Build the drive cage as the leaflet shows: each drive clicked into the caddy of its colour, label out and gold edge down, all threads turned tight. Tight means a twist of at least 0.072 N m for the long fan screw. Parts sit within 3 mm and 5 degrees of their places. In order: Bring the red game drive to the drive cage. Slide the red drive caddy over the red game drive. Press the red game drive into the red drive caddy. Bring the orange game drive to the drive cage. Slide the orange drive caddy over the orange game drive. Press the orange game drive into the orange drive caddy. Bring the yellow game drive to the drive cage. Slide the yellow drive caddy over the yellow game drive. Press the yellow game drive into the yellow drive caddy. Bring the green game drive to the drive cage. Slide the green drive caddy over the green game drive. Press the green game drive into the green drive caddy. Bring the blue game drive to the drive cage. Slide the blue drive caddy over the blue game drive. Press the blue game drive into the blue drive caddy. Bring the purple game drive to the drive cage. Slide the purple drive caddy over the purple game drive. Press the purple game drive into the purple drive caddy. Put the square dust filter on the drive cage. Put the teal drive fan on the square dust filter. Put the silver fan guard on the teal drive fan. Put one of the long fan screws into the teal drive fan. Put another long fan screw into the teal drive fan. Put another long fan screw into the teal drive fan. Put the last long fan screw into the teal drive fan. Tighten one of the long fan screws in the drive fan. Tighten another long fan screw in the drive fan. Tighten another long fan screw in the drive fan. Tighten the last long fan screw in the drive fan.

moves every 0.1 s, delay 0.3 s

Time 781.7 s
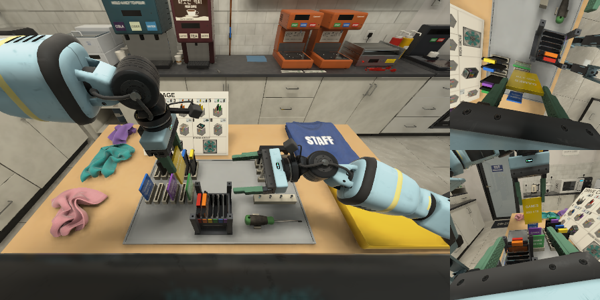C546 R509591309401517501498483599088e628581268 L475583317508599509502509400069e399520289 E500546

L542498490504501496500e532494510
L530499492e523497507
L518499495501500498500e514498504
L508500498
hold
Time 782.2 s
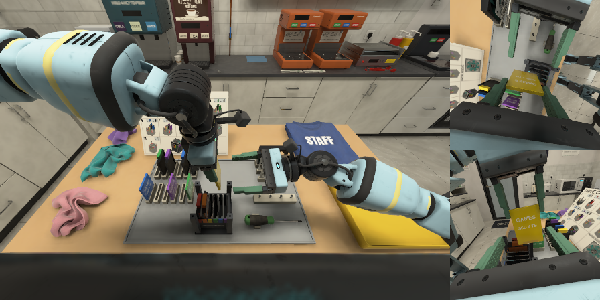C546 R509591309401517501498483599088e628581268 L500583311515597516502516401069e417517296 E500546

hold
hold
hold
R496501500
R492502501
R491502501499499500500
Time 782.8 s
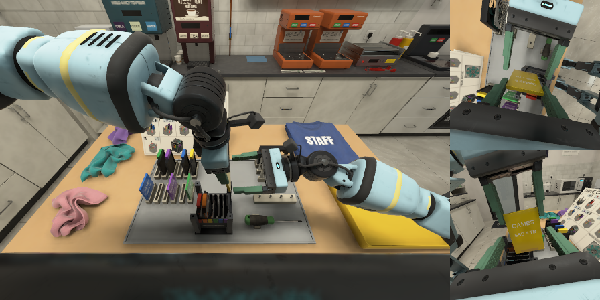C546 R509591309402517501498483599088e628581268 L504582310517597517502517401069e419517297 E500546

R492501501
R495501500
hold
hold
R500500500500500500472
